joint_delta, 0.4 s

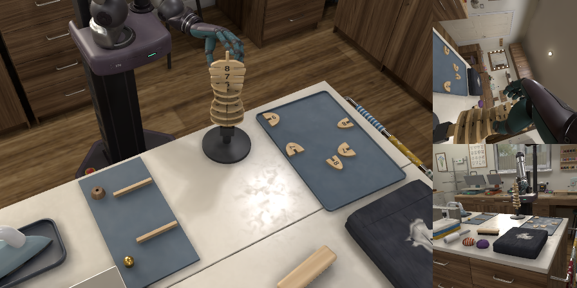R joints -51 3 -20 140 19 -46 -52, 476 179 1134, 82 -16 -55, 49 71 51, 65, tips 15 8 125, 21 87 126, 4 88 125, -12 90 122, -27 89 109. Torso joints 714. Base. Camera 1324 -360 1950, -56 34 -75, 50 86 1

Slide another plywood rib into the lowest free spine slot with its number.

R420584580430882386583506t500496499i500503500m500501500r500500500l499503499
